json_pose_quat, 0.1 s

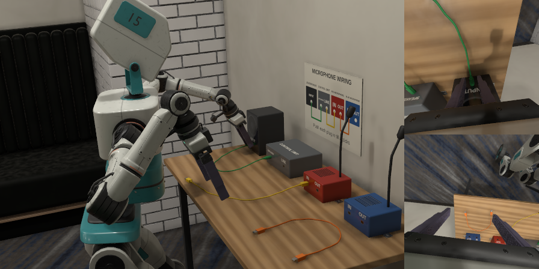R 276 -440 1052, 34 6 -94, -17 99 0, 128. L 536 494 828, 41 9 -91, -21 98 0, 34. Base. Camera 148 -1707 1609, 8 95 -31, 99 -10 -7
{"right": {"position": [0.276, -0.440, 1.052], "rotation": [0.175, -0.084, 0.981, 0.016], "gripper": 0.128}, "left": {"position": [0.536, 0.494, 0.828], "rotation": [0.215, -0.103, 0.971, 0.024], "gripper": 0.034}, "base": [0.000, 0.000, 0.000]}

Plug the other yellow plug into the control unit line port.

{"left": {"position": [0.533, 0.493, 0.831]}}
